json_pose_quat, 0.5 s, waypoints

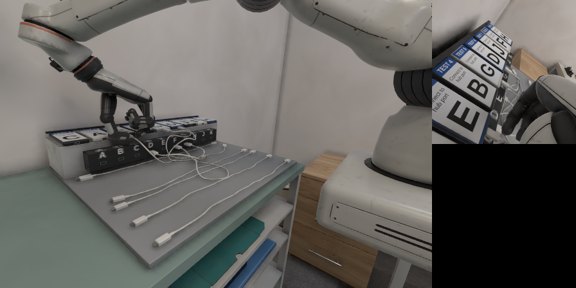R 668 237 98, -5 -10 -99, -8 -99 10, 5, tips 24 47 155, 25 86 157, 9 61 105, -14 57 93, -30 55 84. Base. Camera 122 526 254, 62 -74 -27, -76 -65 5
{"arm": {"position": [0.668, 0.237, 0.098], "rotation": [0.049, 0.998, -0.042, -0.021], "gripper": 0.005, "thumb": [0.024, 0.047, 0.155], "index": [0.025, 0.086, 0.157], "middle": [0.009, 0.061, 0.105], "ring": [-0.014, 0.057, 0.093], "little": [-0.030, 0.055, 0.084]}, "base": [0.000, 0.000, 0.000]}

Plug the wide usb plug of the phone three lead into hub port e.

{"arm": {"position": [0.665, 0.237, 0.105], "gripper": 0.004, "thumb": [0.025, 0.048, 0.154], "index": [0.025, 0.084, 0.157], "middle": [0.008, 0.061, 0.105], "ring": [-0.014, 0.057, 0.094], "little": [-0.030, 0.055, 0.085]}}
